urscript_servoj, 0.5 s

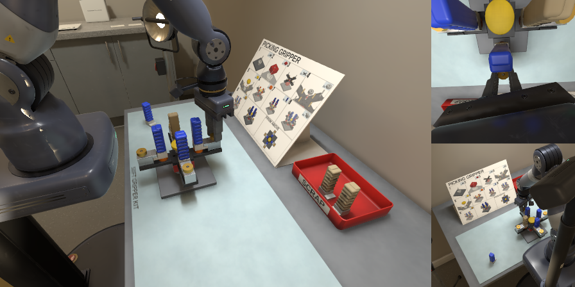R joints 1 38 107 0 36 -16, 432 -9 126, 1 0 -100, -25 97 0, 24. Torso joints 538. Base. Camera 293 -478 466, 23 76 -61, 95 -31 -3
servoj([0.0239, 0.6548, 1.8602, -0.0042, 0.6209, -0.2751])
rq_move(200)
set_torso([0.538])
set_base([0.000, 0.000, 0.0000])

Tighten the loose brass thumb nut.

servoj([0.0236, 0.6555, 1.8613, -0.0019, 0.6158, 0.8227])
rq_move(254)
